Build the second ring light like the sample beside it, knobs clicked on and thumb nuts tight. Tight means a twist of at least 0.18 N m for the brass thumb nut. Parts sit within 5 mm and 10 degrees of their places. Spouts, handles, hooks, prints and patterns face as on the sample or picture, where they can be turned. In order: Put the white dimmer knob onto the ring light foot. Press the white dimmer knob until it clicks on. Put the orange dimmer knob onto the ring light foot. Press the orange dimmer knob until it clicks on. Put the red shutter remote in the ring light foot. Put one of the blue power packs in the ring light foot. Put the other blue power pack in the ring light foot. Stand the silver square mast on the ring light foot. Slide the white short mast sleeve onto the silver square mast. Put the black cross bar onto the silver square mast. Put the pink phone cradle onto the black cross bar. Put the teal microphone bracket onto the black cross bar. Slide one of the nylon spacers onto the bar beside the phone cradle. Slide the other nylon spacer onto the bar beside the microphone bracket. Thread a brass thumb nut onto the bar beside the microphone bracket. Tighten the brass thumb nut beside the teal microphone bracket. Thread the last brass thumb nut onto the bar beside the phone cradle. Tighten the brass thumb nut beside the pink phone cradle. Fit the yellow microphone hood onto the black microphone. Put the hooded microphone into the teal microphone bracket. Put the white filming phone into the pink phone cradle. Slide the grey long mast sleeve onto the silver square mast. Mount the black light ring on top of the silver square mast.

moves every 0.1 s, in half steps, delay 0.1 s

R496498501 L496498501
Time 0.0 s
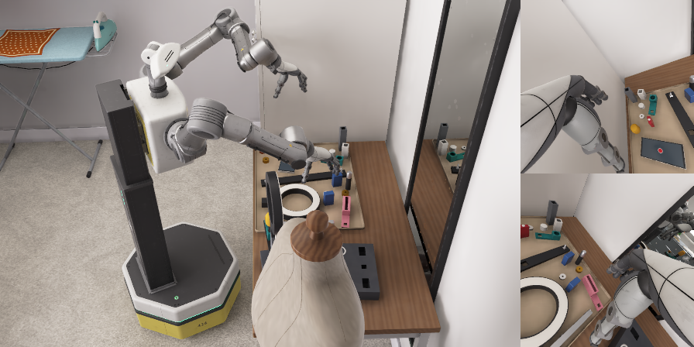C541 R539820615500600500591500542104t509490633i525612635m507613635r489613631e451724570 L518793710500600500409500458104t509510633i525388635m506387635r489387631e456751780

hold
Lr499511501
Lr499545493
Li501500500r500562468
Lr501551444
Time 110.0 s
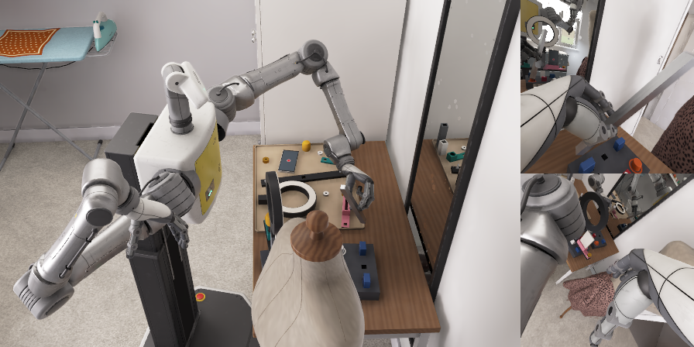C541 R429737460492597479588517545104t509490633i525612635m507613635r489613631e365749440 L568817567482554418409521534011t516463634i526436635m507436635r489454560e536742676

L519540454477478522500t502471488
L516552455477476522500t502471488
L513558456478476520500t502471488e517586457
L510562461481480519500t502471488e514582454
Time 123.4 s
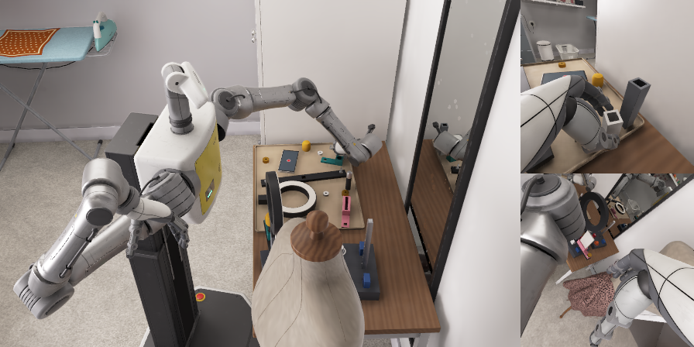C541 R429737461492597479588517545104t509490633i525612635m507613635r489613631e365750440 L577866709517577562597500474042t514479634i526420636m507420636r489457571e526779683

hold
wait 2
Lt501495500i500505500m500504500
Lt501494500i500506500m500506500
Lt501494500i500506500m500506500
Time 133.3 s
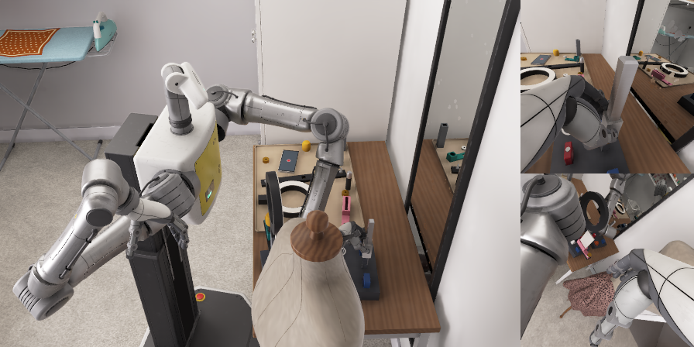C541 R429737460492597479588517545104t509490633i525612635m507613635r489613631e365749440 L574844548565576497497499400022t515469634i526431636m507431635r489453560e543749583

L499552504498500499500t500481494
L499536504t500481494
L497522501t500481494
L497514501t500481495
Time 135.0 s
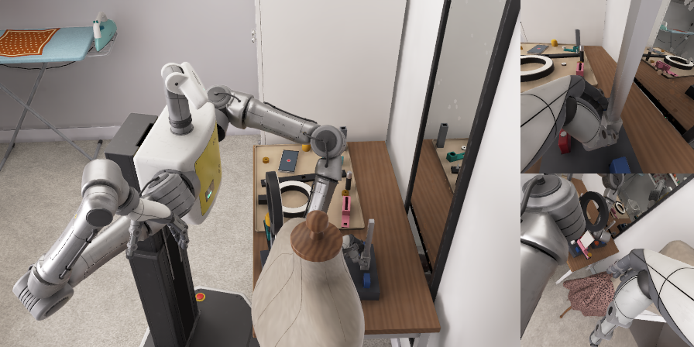C541 R429737460492597479588517545104t509490633i525612635m507613635r489613631e365749440 L574856548566575497497499400030t515473634i526427636m507427635r489453561e542758583

Lt500502500r500501506
Lr500501505
Lr500502504
Lr500502504
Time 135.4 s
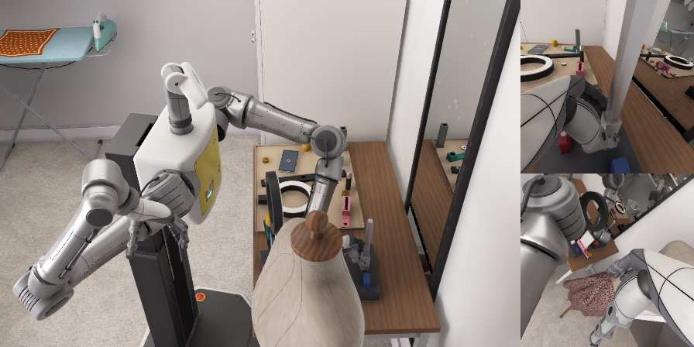C541 R429737460492597479588517545104t509490633i525612635m507613635r489613631e365749440 L574856548566575497497499400038t514477634i526422636m507422635r489455568e542758583

hold
L495496502500496500500
L490490503498492499500
L482482502494484500500
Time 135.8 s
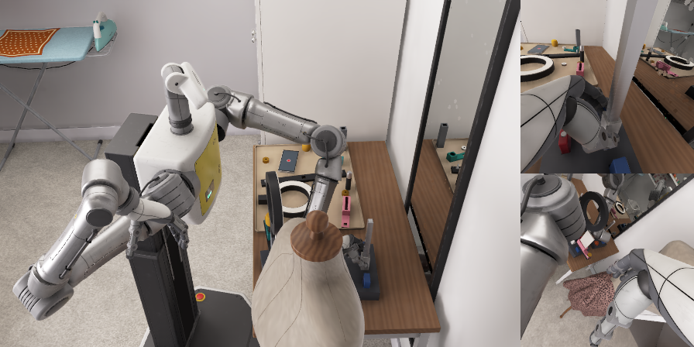C541 R429737460492597479588517545104t509490633i525612635m507613635r489613631e365749440 L573856548566575498499498400038t514477634i526422636m507422635r489457571e542758583

L476472502492478499500
L474468501490470499500
L472466501487466500500
L471466503487464500500
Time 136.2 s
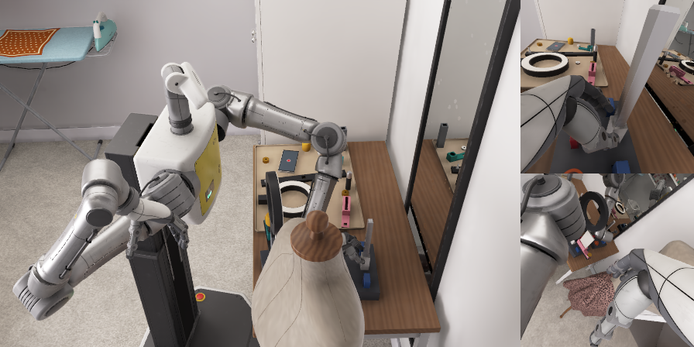C541 R429737460492597479588517545104t509490633i525612635m507613635r489613631e365749440 L569850548566575505516492402038t514476634i526422636m507422635r489457571e543756584

L473466503487462500500t500501500m500499500
L474468501487462500500t499504500i500496500m500496500
L476468502487464500500t499506500i500494500m500494500
L477470505487464500500
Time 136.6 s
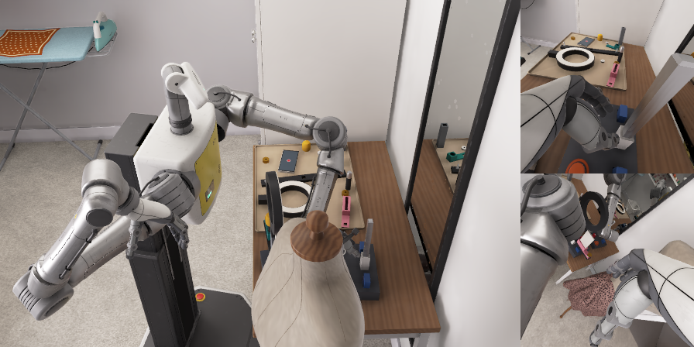C541 R429737460492597479588517545104t509490633i525612635m507613635r489613631e365749440 L563844548563576515542483411043t514479634i526420636m507420636r489457571e544753586

L477472505485462499500e506484513
L480474508485462499500e506480513
L484476509487464500500e508488520
L488482515487464500500e511494529
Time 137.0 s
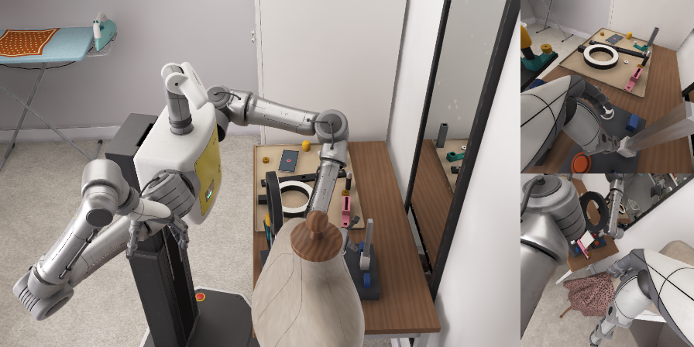C541 R429737460492597479588517545104t509490633i525612635m507613635r489613631e365749440 L558838549559577524563474427050t513482634i526416636m507416636r489457571e546749590

L493488521487464502500e513496536
L496492524487464502500e513494536
L498494525487462500500
L499498527487462500500
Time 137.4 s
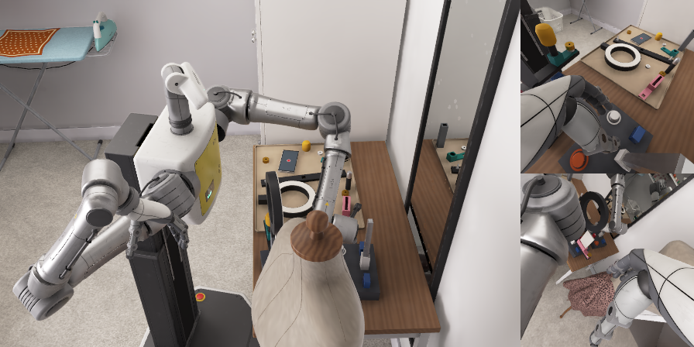C541 R429737460492597479588517545104t509490633i525612635m507613635r489613631e365749440 L557836553551580531580468449050t513482634i526416636m507416636r489457571e548748598

L499502532487464500500
L499504532485464499500
L498504531485464499500
L498502531487464500500
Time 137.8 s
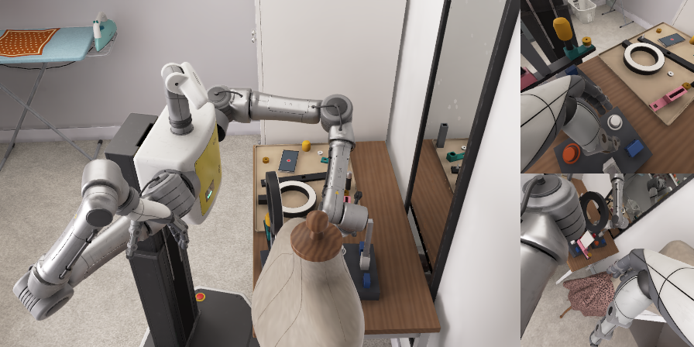C541 R429737460492597479588517545104t509490633i525612635m507613635r489613631e365749440 L556837559543583536590464476050t513482634i526416636m507416636r489457571e551748610

L498502531487464502500
L497504533487464502500
L497504533487464500500e503498558
L497502533485464499500e503494558
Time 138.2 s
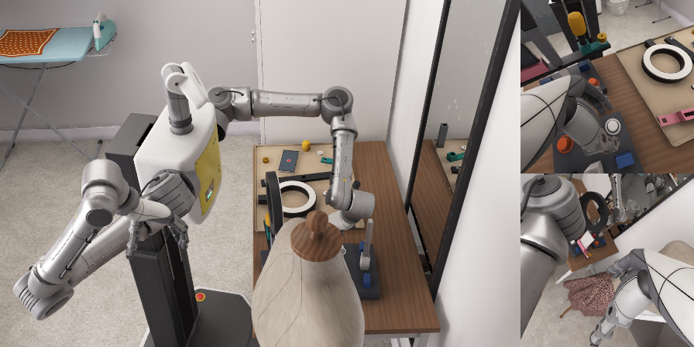C541 R429737460492597479588517545104t509490633i525612635m507613635r489613631e365749440 L556838566533587538593463504050t513482634i526416636m507416636r489457571e552749623

L497502533485464499500
L497504533485462499500
L497502533487464500500
L496504535487464500500
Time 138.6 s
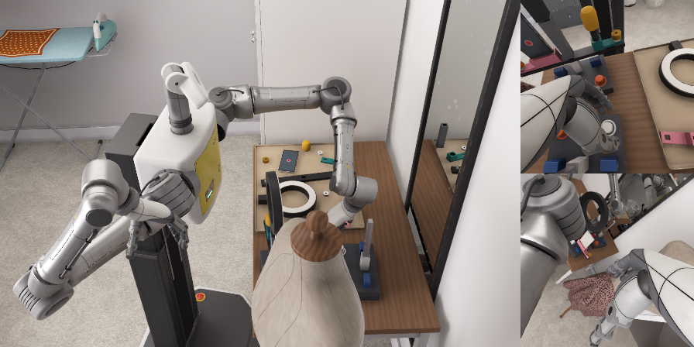C541 R429737460492597479588517545104t509490633i525612635m507613635r489613631e365749440 L555839572523590537588464532050t513482634i526416636m507416636r489457571e551748637

L497502533485464499500
L497502533485464499500
L496504535487464502500
L496504537487464502500e479496565
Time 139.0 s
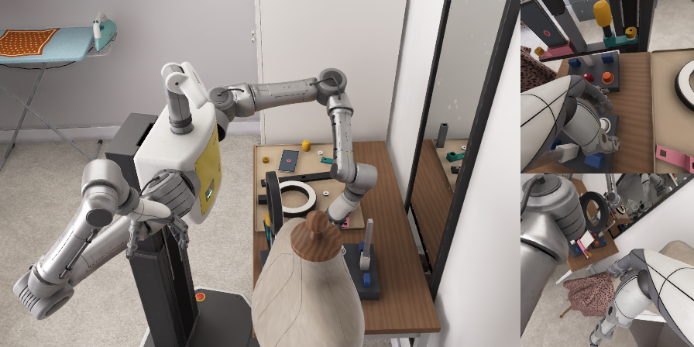C541 R429737460492597479588517545104t509490633i525612635m507613635r489613631e365749440 L554840578515593533576468557050t513482634i526416636m507416636r489457571e547749651

L496504537485464499500
L494502536485464499500
L494504536487464500500
L495504538487464500500
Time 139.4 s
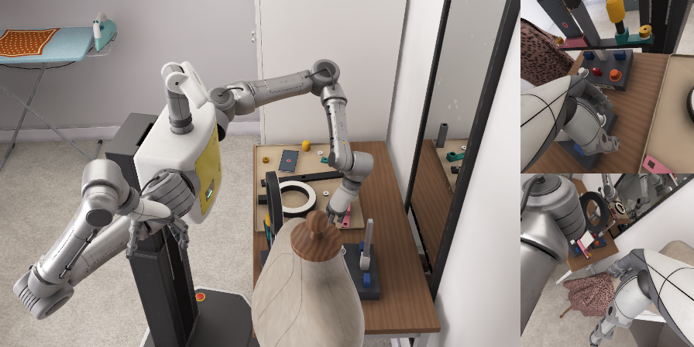C541 R429737460492597479588517545104t509490633i525612635m507613635r489613631e365750440 L553841585506596526557475578050t513482634i526416636m507416636r489457571e542748666

L495504538487464500500
L494504540485464499500
L492504540485464499500
L492504542485464499500
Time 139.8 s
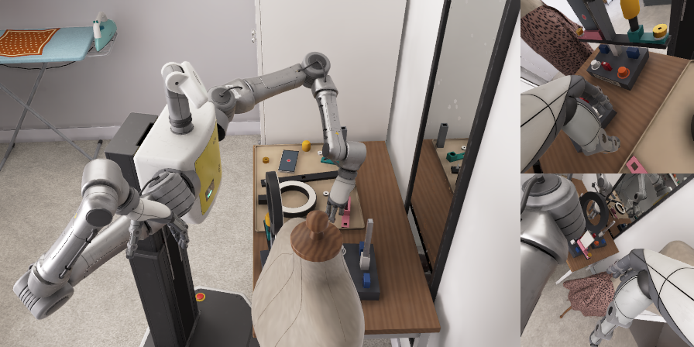C541 R429737460492597479588517545104t509490633i525612635m507613635r489613631e365750440 L552842593501598518534483592050t513482634i526416636m507416636r489457571e533748680

L491506543487462500500
L492506546487464500500
L492506548487464500500
L489508562485464499500e439490557
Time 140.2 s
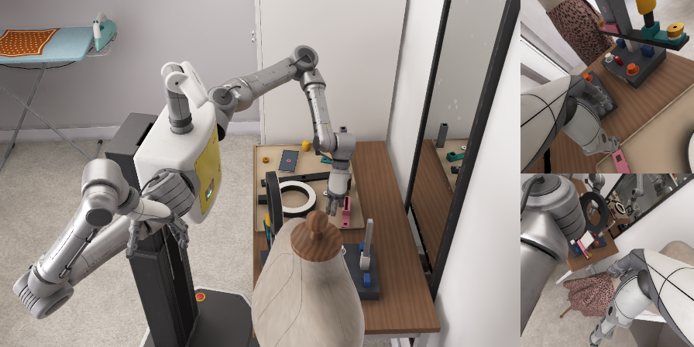C541 R429737460492597479588517545104t509490633i525612635m507613635r489613631e365749440 L551843601497600508508492599050t513482634i526416636m507416636r489457571e523748692

L483512577487466500500
L483512591492476499500
L480514603496488499500
L479516607498496499500
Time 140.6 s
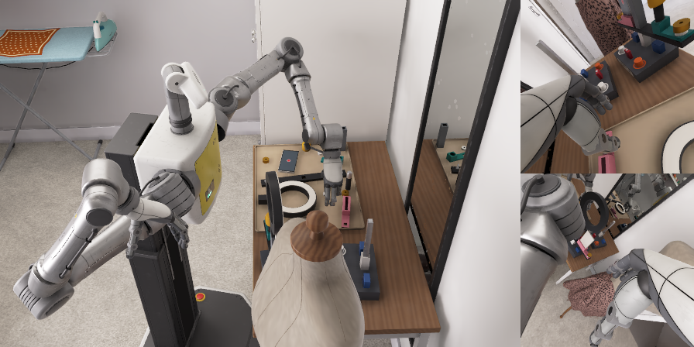C541 R429737461492597479588517545104t509490633i525612635m507613635r489613631e365749440 L548846618497600500487499599050t513482634i526416636m507416636r489457571e508744704

L479516607
L481516608500500500500
L481516608
L481516608
